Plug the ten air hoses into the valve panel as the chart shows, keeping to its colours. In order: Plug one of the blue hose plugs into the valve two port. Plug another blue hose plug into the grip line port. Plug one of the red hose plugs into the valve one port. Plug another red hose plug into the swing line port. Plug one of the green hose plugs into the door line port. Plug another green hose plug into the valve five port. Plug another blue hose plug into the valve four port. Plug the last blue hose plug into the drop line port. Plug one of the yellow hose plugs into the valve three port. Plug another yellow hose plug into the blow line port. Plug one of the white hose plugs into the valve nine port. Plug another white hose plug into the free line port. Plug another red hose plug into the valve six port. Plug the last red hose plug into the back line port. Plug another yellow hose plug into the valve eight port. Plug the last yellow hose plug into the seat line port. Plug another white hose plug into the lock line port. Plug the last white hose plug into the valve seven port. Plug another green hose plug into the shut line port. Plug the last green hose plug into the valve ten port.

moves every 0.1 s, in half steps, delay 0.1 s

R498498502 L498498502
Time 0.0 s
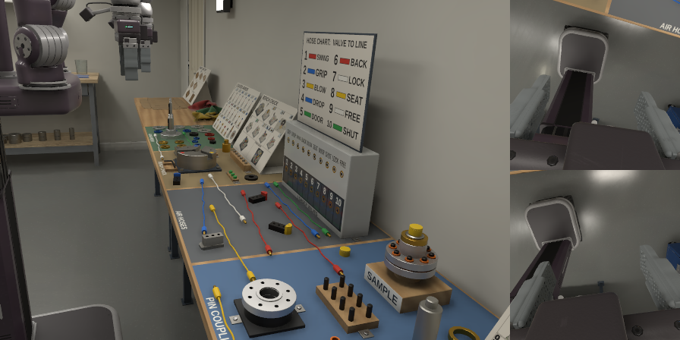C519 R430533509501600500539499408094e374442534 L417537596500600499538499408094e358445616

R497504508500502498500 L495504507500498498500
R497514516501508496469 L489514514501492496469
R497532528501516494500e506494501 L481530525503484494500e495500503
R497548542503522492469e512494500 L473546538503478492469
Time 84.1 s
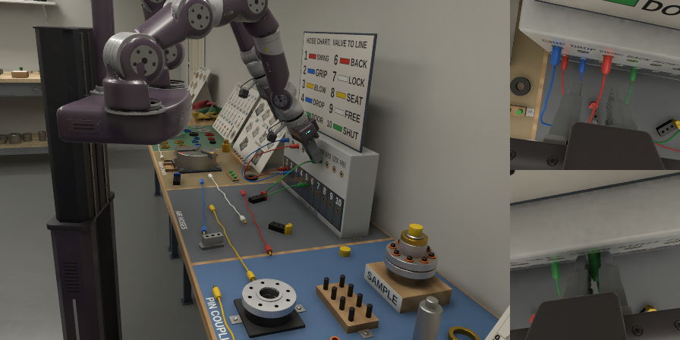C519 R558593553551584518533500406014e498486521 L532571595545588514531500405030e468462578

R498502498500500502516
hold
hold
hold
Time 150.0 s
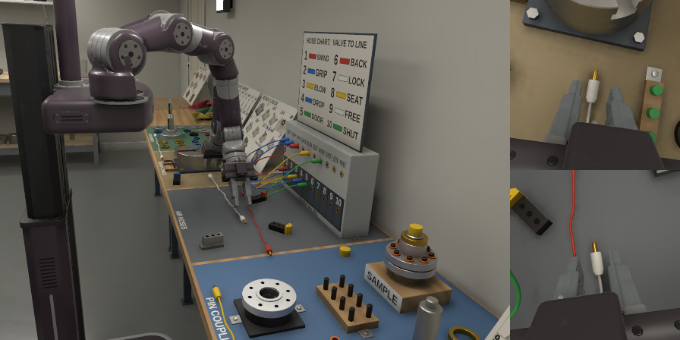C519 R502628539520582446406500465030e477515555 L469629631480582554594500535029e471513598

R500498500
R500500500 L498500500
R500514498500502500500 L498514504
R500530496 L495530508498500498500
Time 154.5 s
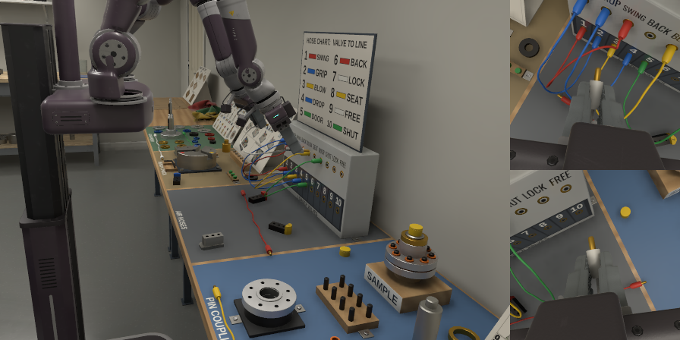C519 R541575511556582505510500400014e475466504 L518576579547582532555501417013e456469570

R554488461500472500500e523504474 L564514424498536498500e524534478
R547486466500474500500 L557522431500532500500
R535486473500480498500 L543520450500526500500
R522492484500486500500 L529514469498518498500
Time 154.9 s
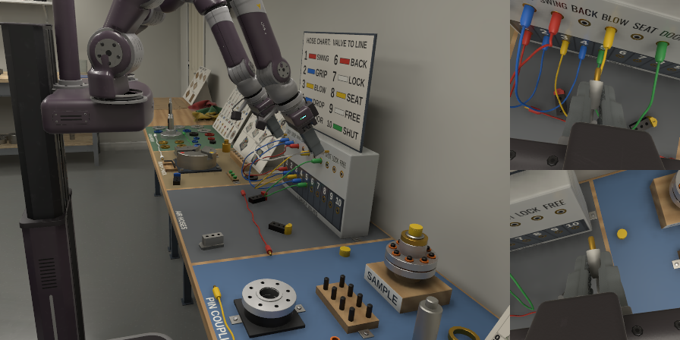C519 R551573503554583516527500404013e482466495 L530580565553582521535502406013e460476565

R511492495 L513506485
hold
hold
hold
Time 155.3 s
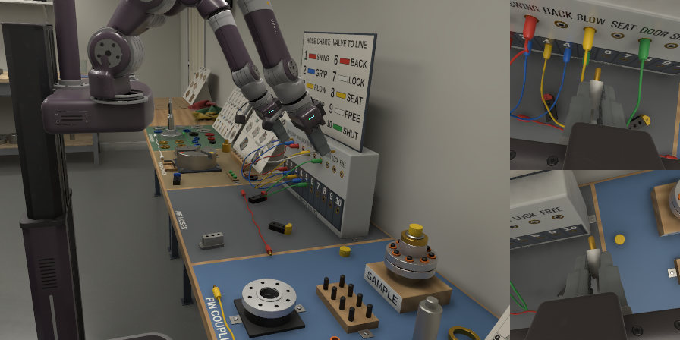C519 R553572503553583517530500405014e484466494 L532581563554582518531500405013e461477565

hold
R498500500
R496500502
L496498504
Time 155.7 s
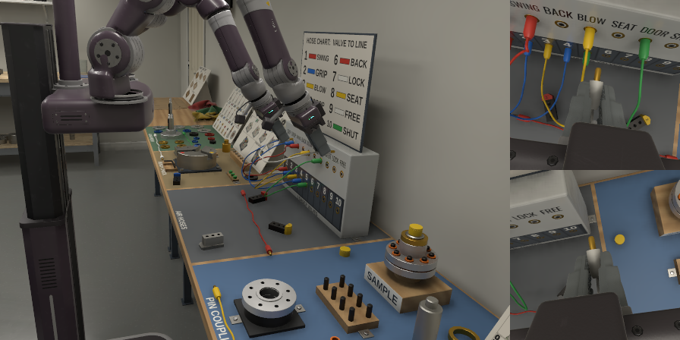C519 R553573502553583517530500405014e484466494 L533581563554582518532500405013e461477565

R496498504 L493498505
hold
hold
hold
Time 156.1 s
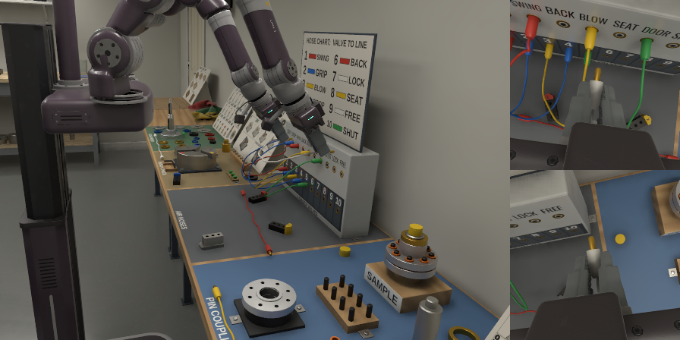C519 R553573503553583517530500405014e484466494 L532581563554582518532500405013e461477565

B501496500
B504485500
B508471500
B512459500
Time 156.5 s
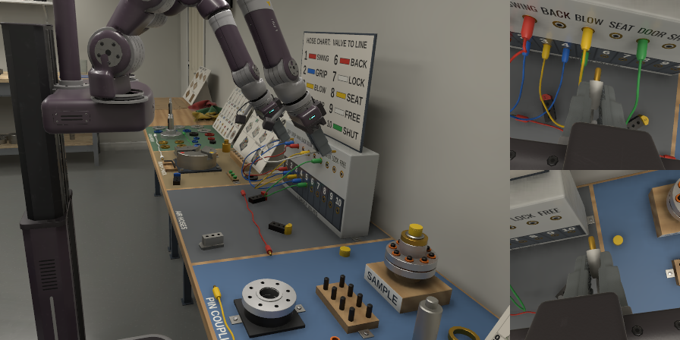C519 R555572499554583516530499405014e487467489 L535581560554582518532499405013e465477560

B513453500
B513454500
B511461500
B507473500
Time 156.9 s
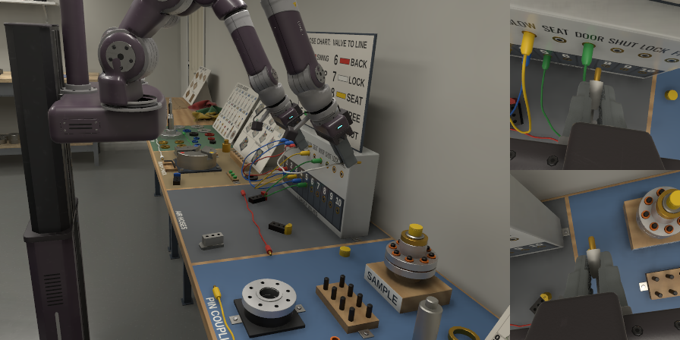C519 R568574480553583517530501405014e498466473 L548582540554582519532501405013e475477544

hold
hold
hold
hold
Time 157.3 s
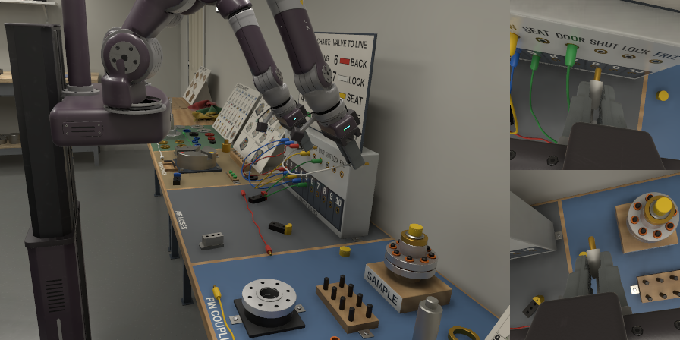C519 R568572480554583517530499405014e499466471 L547581541554582518532500405013e477477542

hold
hold
hold
hold
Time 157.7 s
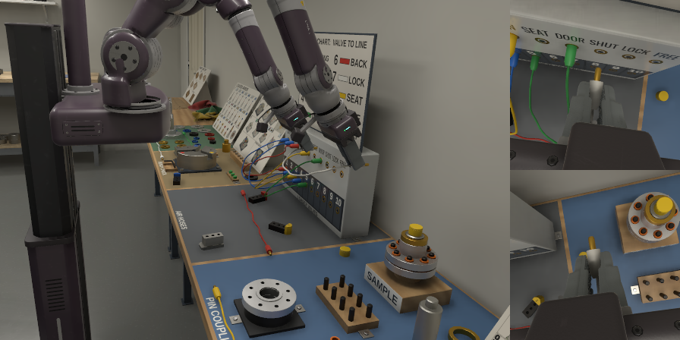C519 R569573478553583517530500405014e500467471 L548581539554582518532501405013e477477541

hold
L496498504
hold
L498498500
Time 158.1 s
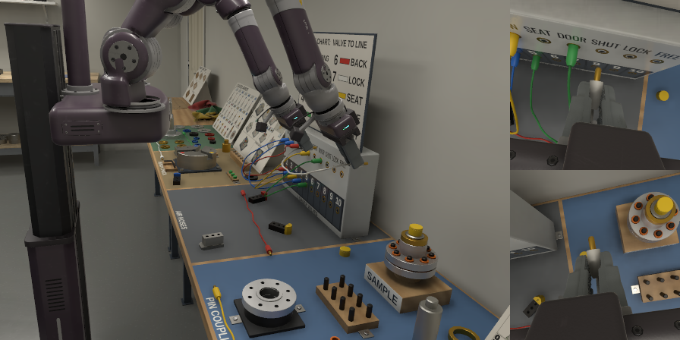C519 R568573479553583517530500405014e499466471 L548581540554582518532500405013e477477541

hold
L496498502
R496496504 L496498502
R492496515 L501498490
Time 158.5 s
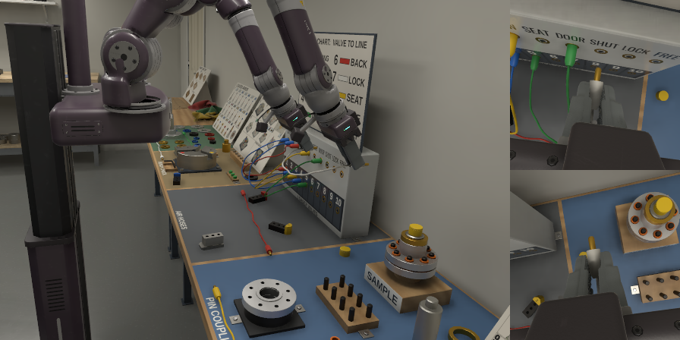C519 R569573479553583517530500405014e499466471 L548581539554582518532500405013e477477541

R487498529 L506500475
R484502543500498500500 L514508461
R483504549 L520520456
R488510541 L521542466
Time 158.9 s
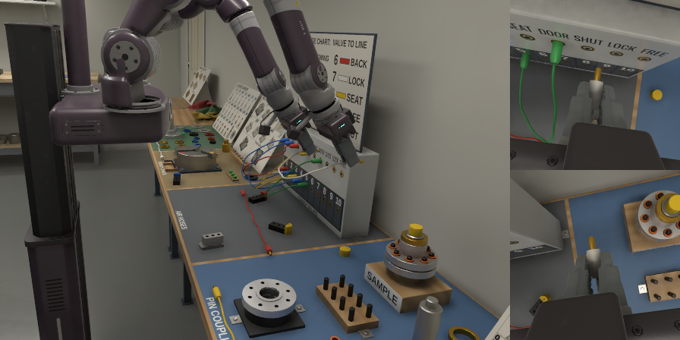C519 R567573487553583517531500405014e498467475 L551584532554582519532501405013e478481537

R492516525 L518562482
R499520514 L515576495
R501522506 L514582503
R500522504 L513584507
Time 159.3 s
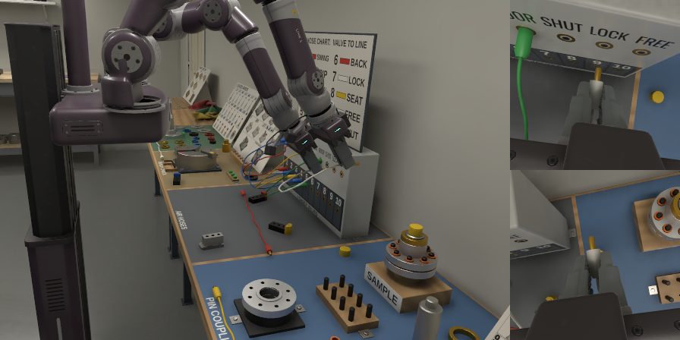C519 R566578490553583517531500405014e499471477 L555599530553582519532501405013e483496534

R502520502 L513584507498500498500
R500520502 L514582505
R502518502 L512576505
R500514502 L508556505
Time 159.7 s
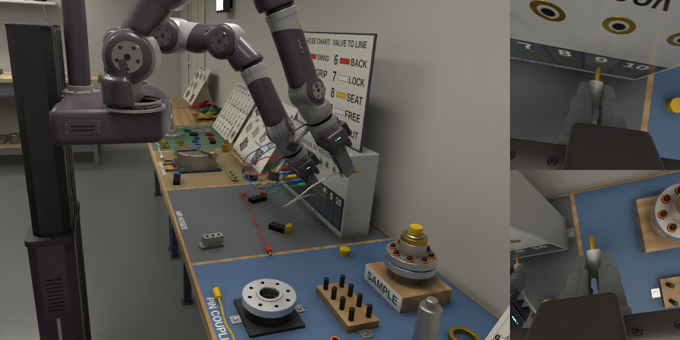C519 R567583490553583517531500405014e501475478 L558617531554582519532500405013e487513535

R498508502 L504536502
R496502502 L502518502
hold
hold
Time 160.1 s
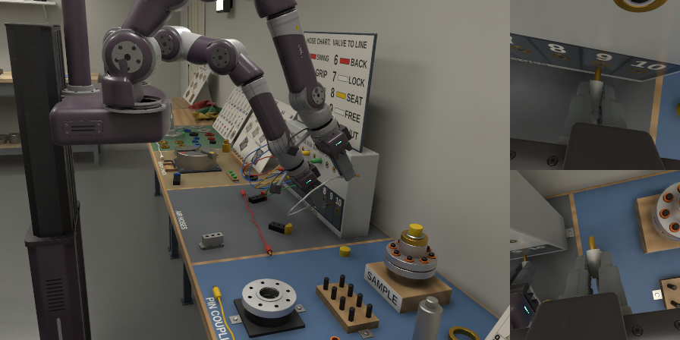C519 R568584491553583517531500405014e501476478 L559622531554582518532500405013e487519535

R498498502
hold
hold
hold
R496494502 L496496502
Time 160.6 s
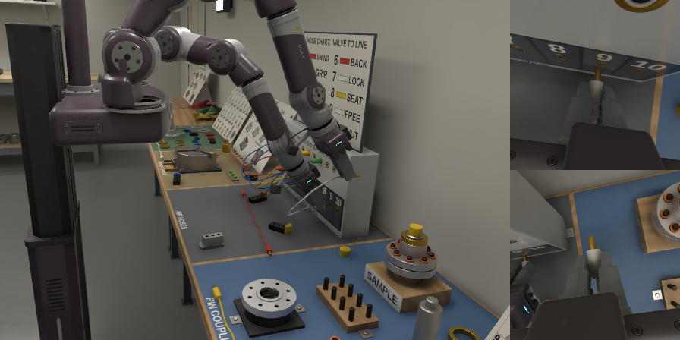C519 R568584491553583517531500405014e501476478 L559622531554582518532500405013e487519535

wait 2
L496498502
hold
L498498502
L502498500
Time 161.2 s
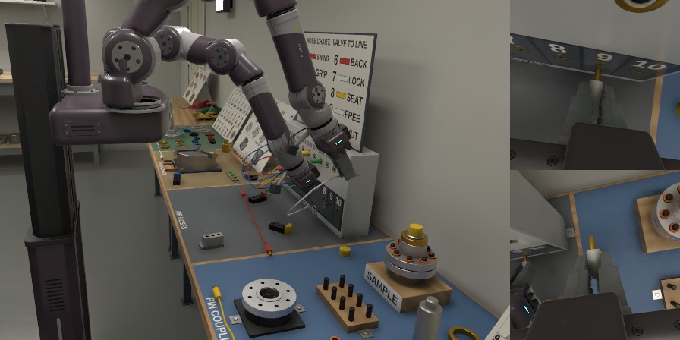C519 R568584491553583517531500405014e501476478 L559622531554582518532500405013e487519535

L504498502500500502500
L506496503
L508496505
L510498505
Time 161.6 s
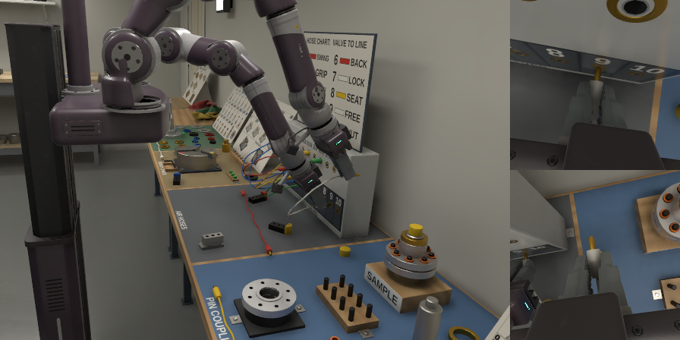C519 R568584491553583517531500405014e501476478 L560622531553583518532500405013e487520536

L507498507
L509496507
L513496507
L517496508
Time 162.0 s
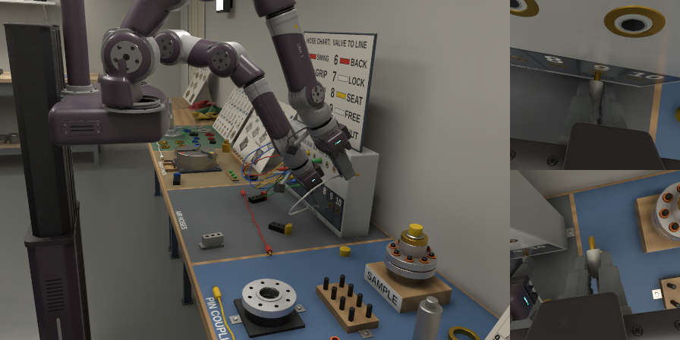C519 R567583490553583517531500405014e501476478 L562622532553583518531500405013e488522537

L513496507
L515496508
L517494508
L519494508
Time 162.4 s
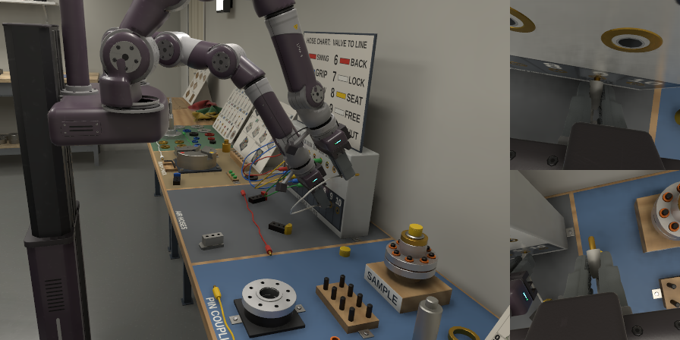C519 R567583490553583517531500405014e501476478 L563622532552584517531500405013e488523537

L521494510
L521494510
L519494508
L521494510
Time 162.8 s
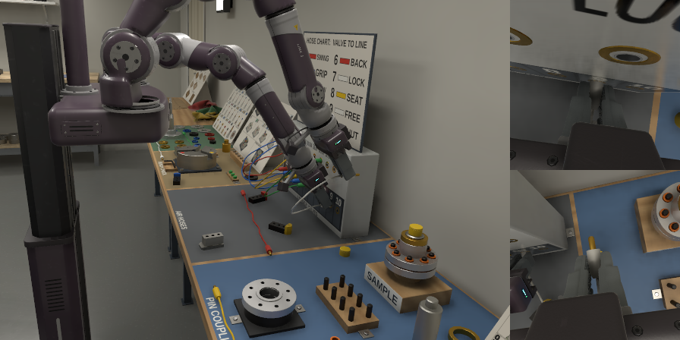C519 R567583490553583517531500405014e501476478 L564622532552584517531500405013e488524538

L525494510
R504502504 L527492511
R504502504 L504502504500500500500
L504498504500500496500
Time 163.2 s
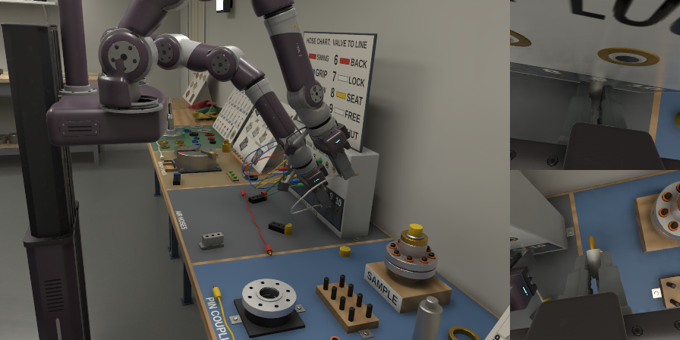C519 R567583490554583517531500405014e501476478 L564622532551584517531500405013e488524538

hold
hold
hold
hold
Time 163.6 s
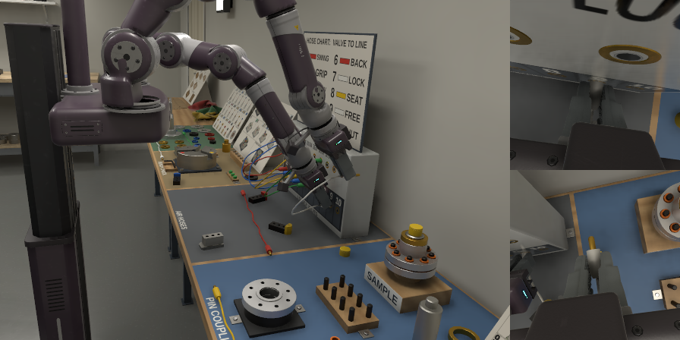C519 R568584491553583517531500405014e501476478 L564622532552584517531500405013e488523537

L504496504500498496500
L502494502
L498494502500500496500
hold
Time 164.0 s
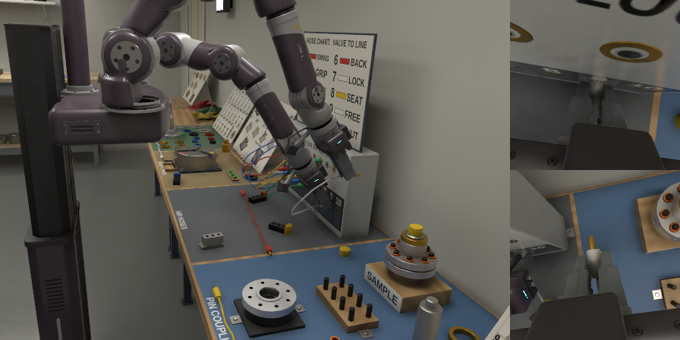C519 R568584491553583517531500405014e501476478 L564622532553583518532500405013e488522537

hold
hold
L496496502500500500500
hold
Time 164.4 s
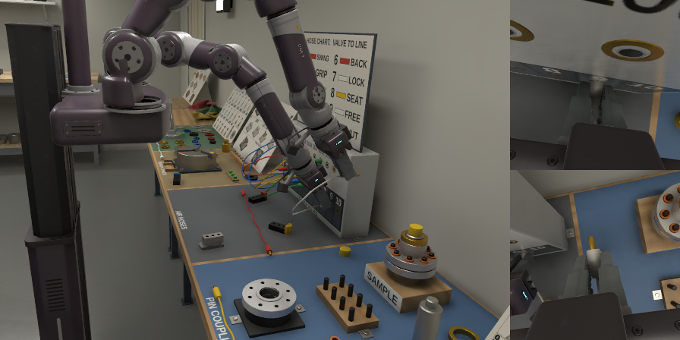C519 R568584491553583517531500405014e501476478 L564622532553583517532500405013e488522537

hold
hold
L496496502500500498516
hold
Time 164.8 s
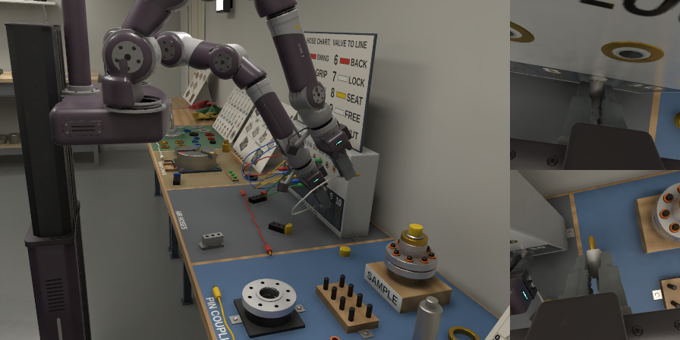C519 R568584491553583517531500405014e501476478 L564622532553583517531500405014e488522537

hold
hold
L496496502
L494486499
